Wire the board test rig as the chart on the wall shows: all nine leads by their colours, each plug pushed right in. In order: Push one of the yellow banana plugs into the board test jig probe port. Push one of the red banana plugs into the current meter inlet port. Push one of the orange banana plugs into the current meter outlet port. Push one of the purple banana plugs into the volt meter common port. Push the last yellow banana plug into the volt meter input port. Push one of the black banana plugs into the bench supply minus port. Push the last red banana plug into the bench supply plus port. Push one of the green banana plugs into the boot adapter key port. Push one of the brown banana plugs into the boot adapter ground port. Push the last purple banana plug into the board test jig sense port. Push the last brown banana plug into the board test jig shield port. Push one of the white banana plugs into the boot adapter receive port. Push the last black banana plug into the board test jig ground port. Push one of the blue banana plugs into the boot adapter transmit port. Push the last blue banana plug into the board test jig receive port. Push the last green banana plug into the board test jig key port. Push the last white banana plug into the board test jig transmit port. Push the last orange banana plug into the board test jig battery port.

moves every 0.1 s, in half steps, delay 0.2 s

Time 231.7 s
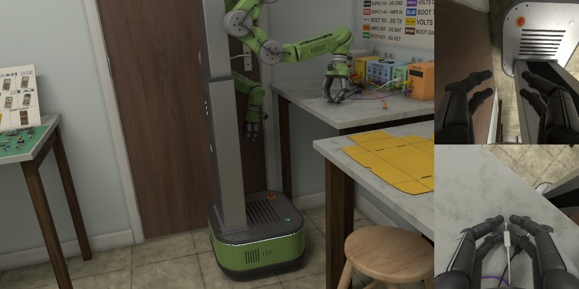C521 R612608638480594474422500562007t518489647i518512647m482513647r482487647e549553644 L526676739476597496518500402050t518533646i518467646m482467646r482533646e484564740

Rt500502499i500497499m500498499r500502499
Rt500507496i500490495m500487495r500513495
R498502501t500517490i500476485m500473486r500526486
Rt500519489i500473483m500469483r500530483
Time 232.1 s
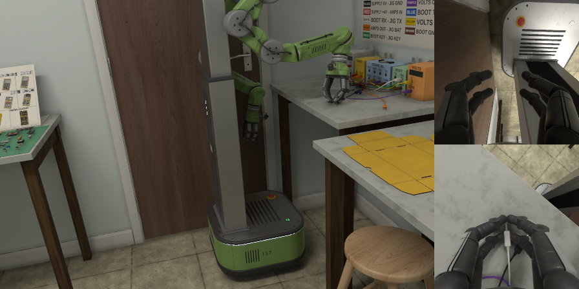C521 R612608638479594474422500562000t518494647i518507647m482513647r482488647e549553644 L526676739476597496518500402050t518533646i518467646m482467646r482533646e484564740

R499502503t500512494i500483491m500479490r500521490
Rt500504498i500493497m500490496r500511496
Rt500500499i500499499m500495498r500505498
R500498500t500500499i500499499r500506498
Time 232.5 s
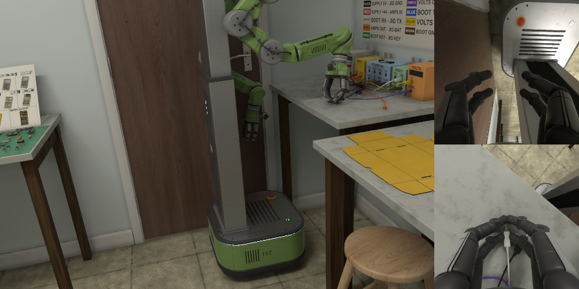C521 R612608639479594474422500562000t518495646i518506645m482511646r482489646e549553644 L526676739476597496518500402050t518533646i518467646m482467646r482533646e484564740

R498484501500504500500t500500499m500494498
R498468505500508500500
R490466526500516500500
R478478549500522500500
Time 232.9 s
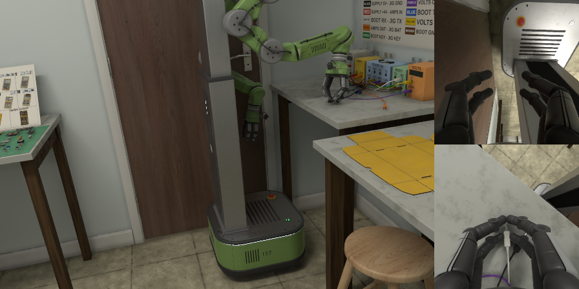C521 R611606639478594474423500564000t518493645i518507645m482512647r482488647e549552644 L526676739476597496518500402050t518533646i518467646m482467646r482533646e484564740

R474490559500524500500t500502499
R472496562500524500500t500502500
R472504562501526502500i500498499
R475512559501524502500
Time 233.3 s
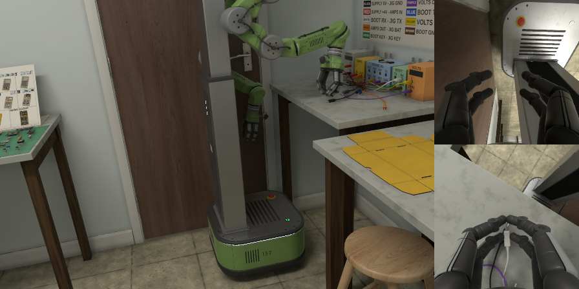C521 R607602649476594477433501574000t518493645i518507645m482512647r482488647e548549644 L526676739476597496518500402050t518533646i518467646m482467646r482533646e484564740

R484528538503520501500t500502499i500497499
R492538517502514499500e500522500
R497526503e500512500
Re500504500
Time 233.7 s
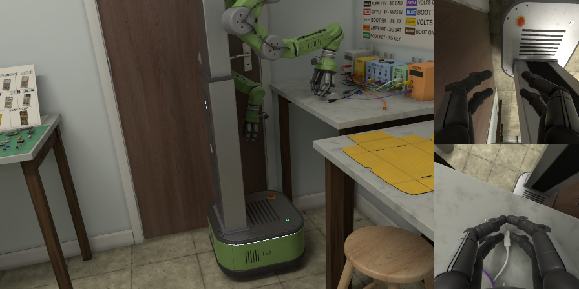C521 R602606659472594482446500584000t518494646i518507645m482512647r482488647e548549644 L526676739476597496518500402050t518533646i518467646m482467646r482533646e484564740

R500500500
hold
Rt500503500r500506498
Rt500498500i500501500m500498499r500502499
Rt500489501i500509501m500505500r500495500
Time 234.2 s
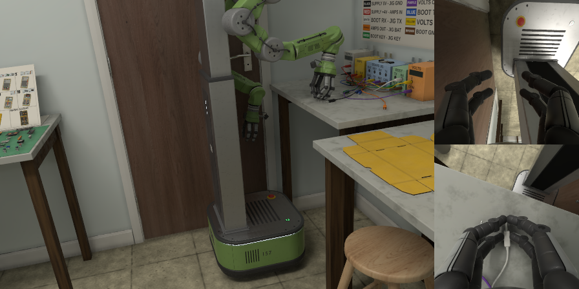C521 R602608659472594482447500585000t518494646i518507646m482512647r482488647e548551644 L526676739476597496518500402050t518533646i518467646m482467646r482533646e484564740

Rt500484501i500515501m500510500r500490500
Rt500487501m500510500r500489500
Rt500493500r500493500
Rm500503500
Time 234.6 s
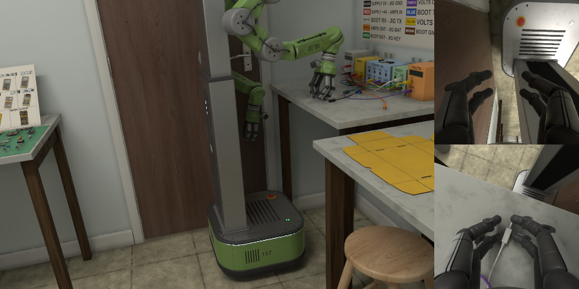C521 R602608659472594482447500585020t518481647i518517646m482518647r482482647e548551644 L526676739476597496518500402050t518533646i518467646m482467646r482533646e484564740

hold
R500496500i500501500
R500482500503500497500
R501468497504492494500
R505468496506458493500
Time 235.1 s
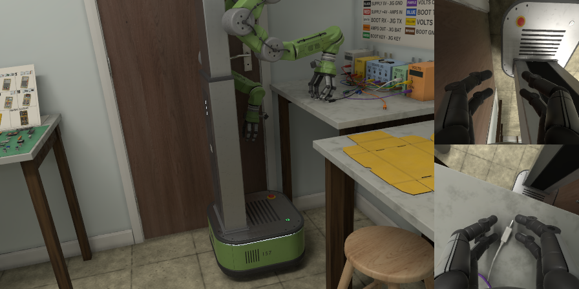C521 R602608659472594482447500585030t518477647i518523647m482523647r482477647e548551644 L526676739476597496518500402050t518533646i518467646m482467646r482533646e484564740

R508480494508426492500
R512488493508410494500e473510488 Le500498500
R516492491508406494500
R519496488509406496500
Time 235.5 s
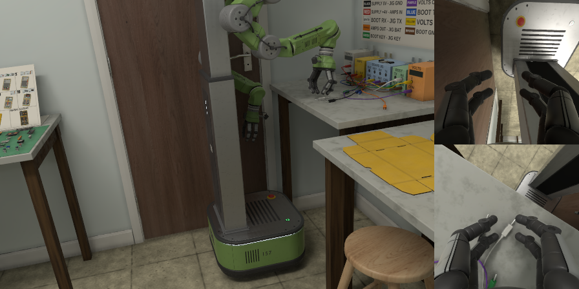C521 R604603659482596480426500567030t518477647i518523647m482523647r482477647e544548642 L526676739476597496518500402050t518533646i518467646m482467646r482533646e484564740

R520498487510406498500e472510490 Le500498500
R522500486511406500500e476520495 Le500496500
R522500486512406502500e481528502 Le503498501
R521502484510406502500e487520506
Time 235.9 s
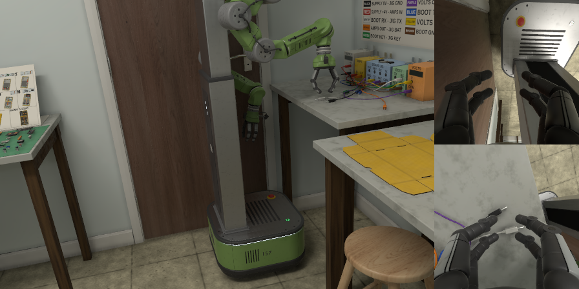C521 R608601656499598481400499504030t518477647i518523647m482523647r482477647e538551639 L526676739476597496518500402050t518533646i518467646m482467646r482533646e484564740

R522502486508406503500e493512509
R520504487507406506500e502506510
R519502488508406508500e510504513
R517502488506406508500e516496511
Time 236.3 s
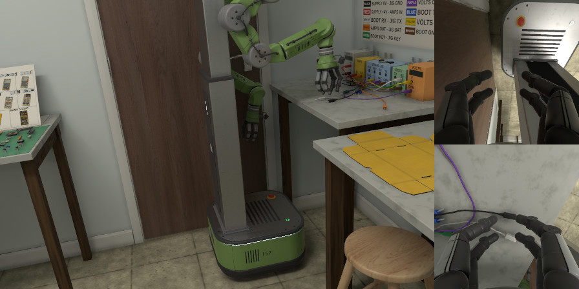C521 R613602654507599491420500439030t518477647i518523647m482523647r482477647e536555640 L526676739476597496518500402050t518533646i518467646m482467646r482533646e484564740

R516504491504406509500e521492508
R514506492502406510500e525484507 Le504498500
R512508493501408508500
R507510495500418504500
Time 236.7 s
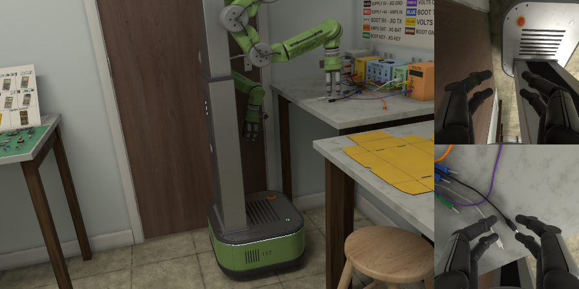C521 R616603651504600499477500403030t518477647i518523647m482523647r482477647e539554643 L526676739476597496518500402050t518533646i518467646m482467646r482533646e485564740

R502512499498434501500
R500508500500462500500
hold
hold
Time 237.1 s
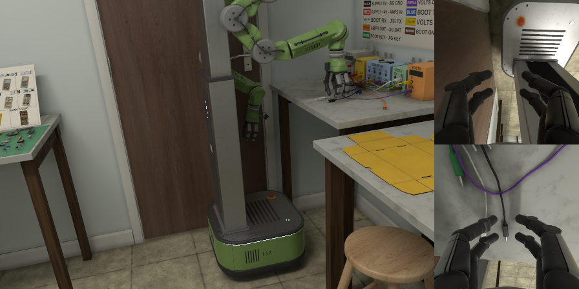C521 R618605651500600500535500406030t518477647i518523647m482523647r482477647e542551643 L526676739476597496518500402050t518533646i518467646m482467646r482533646e485564740

R500500500500500500500
hold
R501502502500502500500t500503500i500497500m500497500r500503500
R499512503499510498500t500505500i500495500m500495500r500505500
R500524504499516498500t500505500i500495500m500495500r500505500
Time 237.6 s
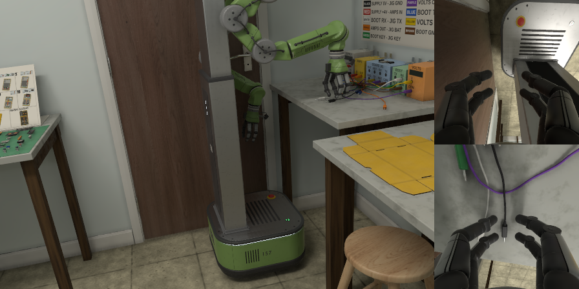C521 R618605650499600500541500409030t518477647i518523647m482523647r482477647e542551643 L526676739476597496518500402050t518533646i518467646m482467646r482533646e485564740

R501526502500516500500t500505500i500495500m500495500r500505500
R500520500500512500500t500505500i500495500m500495500r500505500
R500512500t500505500i500495500m500495500r500505500
R500506500500502500500t500505500i500495500m500495500r500505500
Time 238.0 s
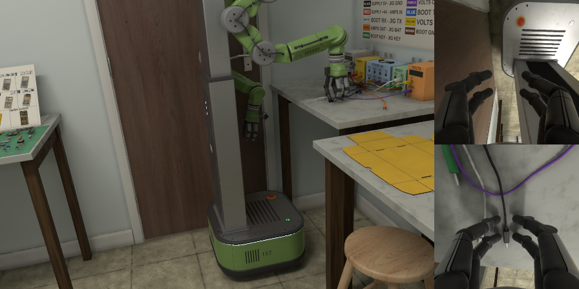C521 R618610651500600500532500405018t518484647i518517647m482517647r482483647e542553643 L526676739476597496518500402050t518533646i518467646m482467646r482533646e485564740

Rt500505500i500495500m500495500r500505500
Rt500505500i500495500m500495500r500505500
Rt500505500i500495500m500499500r500501500
Rt500505500i500495500
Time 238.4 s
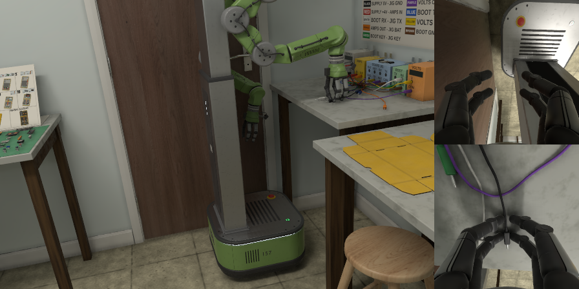C521 R618610651500600500530500405006t518490647i518512647m482513647r482487647e542554643 L526676739476597496518500402050t518533646i518467646m482467646r482533646e485564740

Rt500506500i500494500
Rt500506500
Rt500507499i500493499
Rt500508496i500489495m500491497r500508497
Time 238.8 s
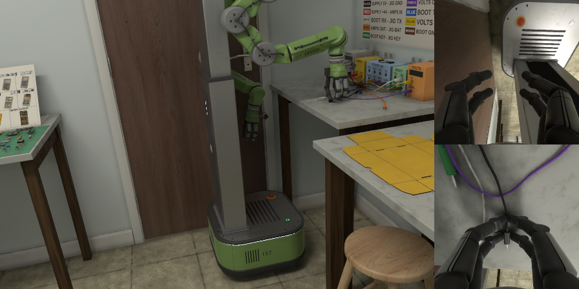C521 R618610651501600500530500405000t518493648i518509648m482513647r482487647e542554643 L526676739476597496518500402050t518533646i518467646m482467646r482533646e485564740

R499510498t500520489i500473485m500475488r500525488
Rt500530481i500460472m500462476r500538477
Rt500531479i500458468m500459472r500541472
Ri500459469
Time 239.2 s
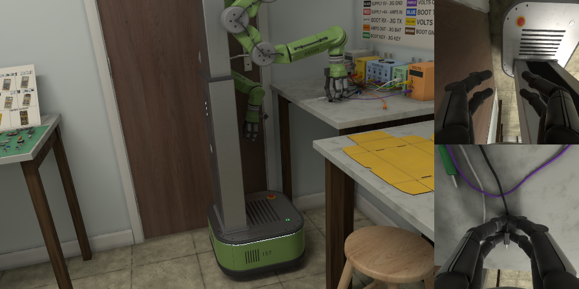C521 R618610651501600500530500405000t518496647i518507647m482511647r482489646e542554643 L526676739476597496518500402050t518533646i518467646m482467646r482533646e485564740

hold
R498492501499504503500
R498474501499512503500
R501458522500538500500
R501456548500568500500
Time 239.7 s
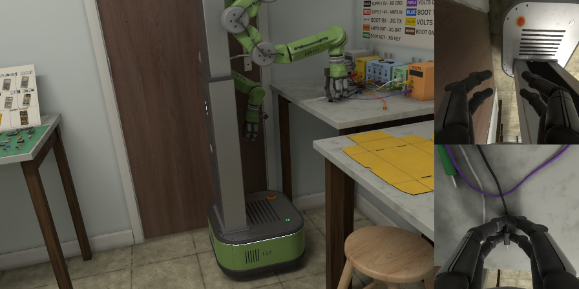C521 R618610651500600500529500404000t518497647i518506647m482511646r482490646e542554643 L526676739476597496518500402050t518533646i518467646m482467646r482533646e485564740

R502462569500588500500
R503470582500594500500
R505476587500594500500
R506478589500596500500
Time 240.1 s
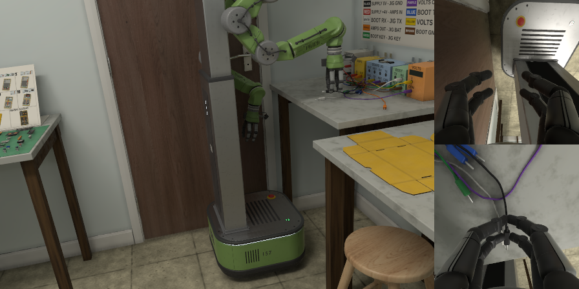C521 R618602658500600500495500400000t518497647i518506647m482511646r482490646e544553643 L526676739476597496518500402050t518533646i518467646m482467646r482533646e485564740

R512480588503596501500e547504523
R522480586503596501500e552494530
R531482582502594499500e558488538
R541484578502594499500e560486544
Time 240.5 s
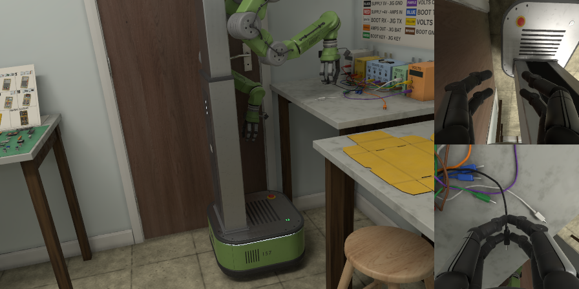C521 R619597676500600499432499427000t518497647i518506647m482511646r482490646e553555646 L526676739476597496518500402050t518533646i518467646m482467646r482533646e485564740

R550486574502596499500e565486548
R556486569502596499500e567488549
R568486551502594499500e567484545
R579484531502594499500
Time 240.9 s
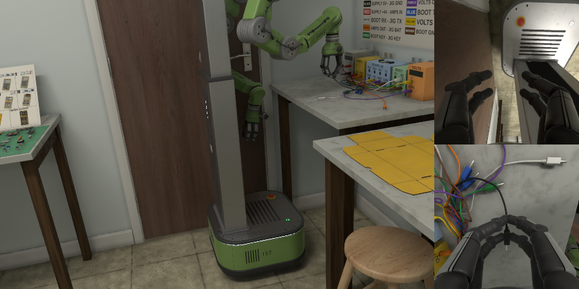C521 R627593695500600499400500496000t518497647i518506647m482511646r482490646e566552655 L526676739476597496518500402050t518533646i518467646m482467646r482533646e485564740

R588488512501596497500
R590500500501596497500
R578524499501594497500
R560546507501594497500
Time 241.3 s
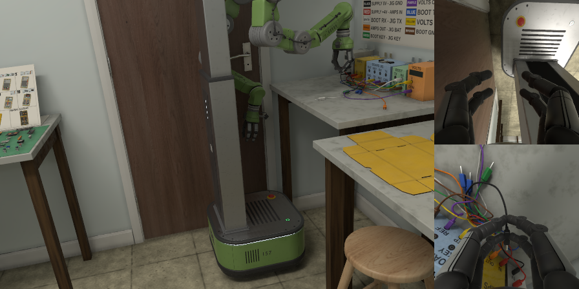C521 R643590704499600499421500561000t518497647i518506647m482511646r482490646e582549665 L526676739476597496518500402050t518533646i518467646m482467646r482533646e484564740

R542554510501574497500
R526546510503544497500
R513530505503520497500
hold
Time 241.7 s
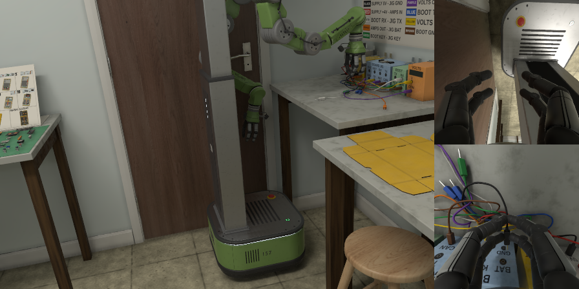C521 R656597705499600499468501595000t518497647i518506647m482511646r482490646e592553669 L526676739476597496518500402050t518533646i518467646m482467646r482533646e484564740

hold
hold
hold
hold
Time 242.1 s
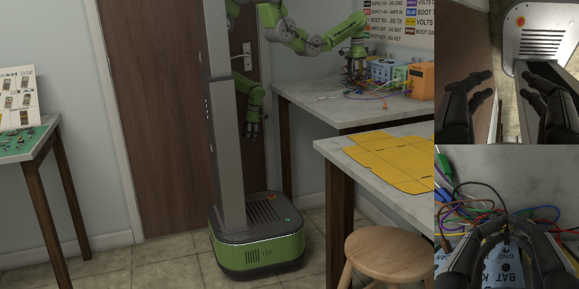C521 R658602707500600500481500598000t518497647i518506647m482511646r482490646e593554669 L526676739476597496518500402050t518533646i518467646m482467646r482533646e484564740

hold
R498500496
hold
hold
hold
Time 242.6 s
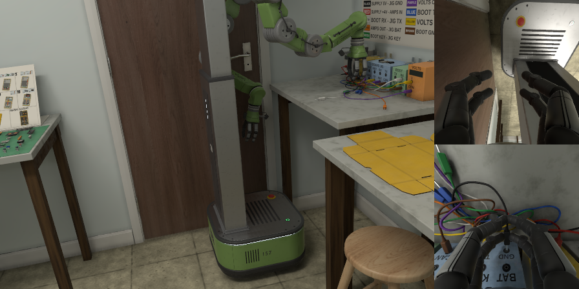C521 R659602707500600500481500598000t518497647i518506647m482511646r482490646e593555669 L526676739476597496518500402050t518533646i518467646m482467646r482533646e484564740

hold
hold
hold
hold
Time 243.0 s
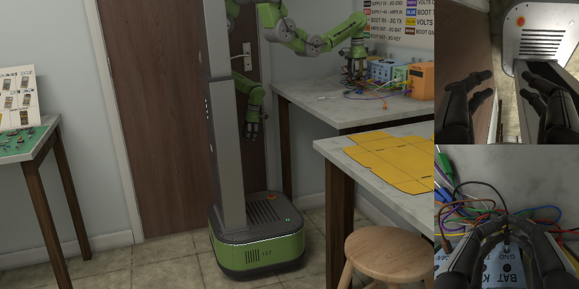C521 R659602706500600500481500598000t518497647i518506647m482511646r482490646e593555669 L526676739476597496518500402050t518533646i518467646m482467646r482533646e484564740

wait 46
R501502497500498500500
R503506497500496500500
R508506499500496500500
R509504500
R512504502
R512504502
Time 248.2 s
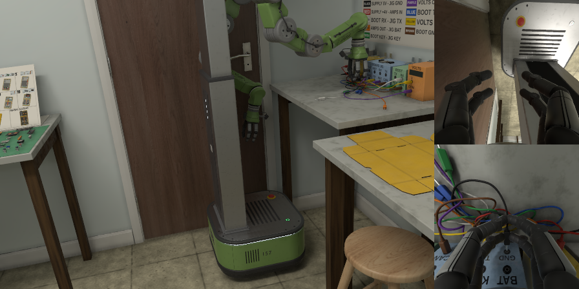C521 R659603706500600500479500598000t518497647i518506647m482511646r482490646e594554669 L526676739476597496518500402050t518533646i518467646m482467646r482533646e484564740

R511500500
R509498500
R506496499
hold
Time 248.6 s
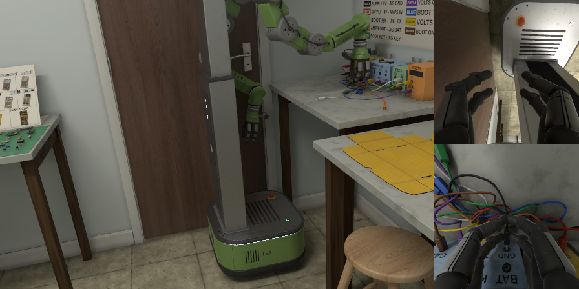C521 R662604707500600500479500598000t518497647i518506647m482511646r482490646e596553670 L526676739476597496518500402050t518533646i518467646m482467646r482533646e484564740

hold
hold
hold
R509498500
R518496501
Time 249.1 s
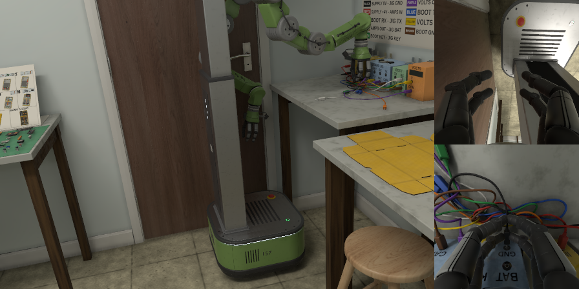C521 R663604707499600500479500598000t518497647i518506647m482511646r482490646e596553670 L526676739476597496518500402050t518533646i518467646m482467646r482533646e484564740

R524494500
R525498502
R528496503
R525496502
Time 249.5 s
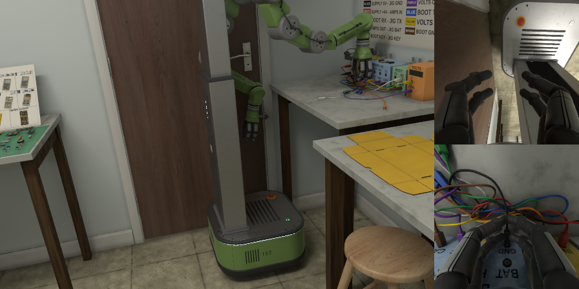C521 R665604707499600500479500598000t518497647i518506647m482511646r482490646e599551671 L526676739476597496518500402050t518533646i518467646m482467646r482533646e484564740

R522496501
R520496502
R511496500
R504496498
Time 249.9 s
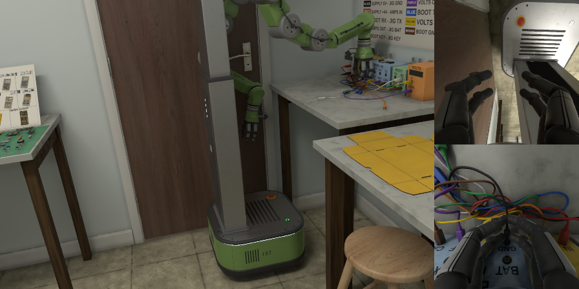C521 R666604708498600500479500598000t518497647i518506647m482511646r482490646e601550672 L526676739476597496518500402050t518533646i518467646m482467646r482533646e484564740

R504496498
R504496498
hold
hold
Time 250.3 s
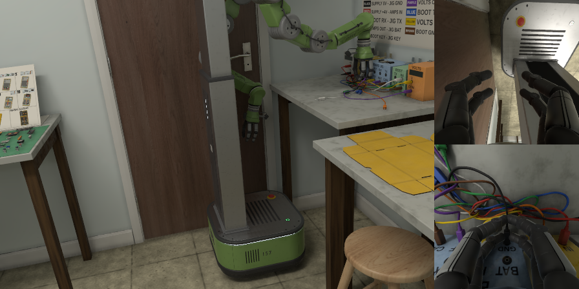C521 R666604708499600500479500598000t518497647i518506647m482511646r482490646e599551671 L526676739476597496518500402050t518533646i518467646m482467646r482533646e484564740

R504496498t500526482i500462473m500463475r500536476
R501494497t500510492i500480488m500479489r500521489
R498476494t500492498i500503497m500499498r500500498
R493458488499506498500t500486500i500512500m500507500r500493500
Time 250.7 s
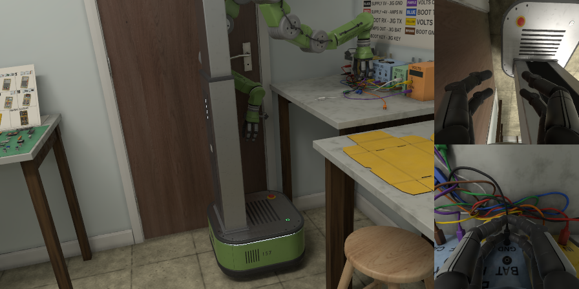C521 R666604707499600500479500598000t518497647i518506647m482511646r482490646e599551671 L526676739476597496518500402050t518533646i518467646m482467646r482533646e484564740

R484452472499536498500t500488501i500514501m500506499r500491500
R473464453500566500500i500510502m500507501r500492502
R471476443500584500500i500504501
R471486438501588502500
